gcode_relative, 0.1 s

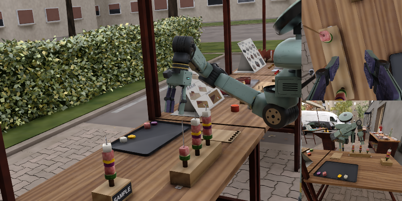R 548 306 1062, 7 29 -95, 97 -23 0, 48. Base. Camera -79 1475 1437, 52 -82 -24, -86 -51 -9

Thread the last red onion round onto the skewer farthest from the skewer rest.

G91 G1 X15.5 Y-18.0 Z-6.8 A0.2 B0.0 C-2.9 S48.2
